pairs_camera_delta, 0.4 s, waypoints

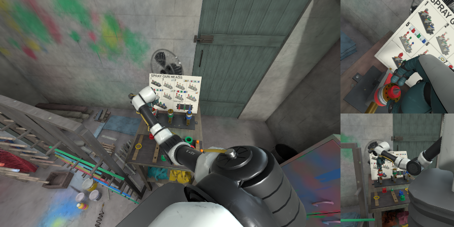R -134 -41 831, 0 70 72, -1 -72 70, 33, tips 13 23 124, 25 70 125, 7 73 125, -10 41 60, -22 40 55. Base. Head -40 45. Camera 1538, 0 -70 -71

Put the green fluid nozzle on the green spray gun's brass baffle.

position x=+0 y=+0 z=+0 grip=-3 thumb thumb_x=+1 thumb_y=+1 thumb_z=+0 index index_x=-1 index_y=-1 index_z=+0 middle middle_x=-1 middle_y=-3 middle_z=+0 ring ring_x=+0 ring_y=-1 ring_z=+5 little little_x=+0 little_y=-1 little_z=+4 | base forward=+0 left=+0 turn_left=+0.0
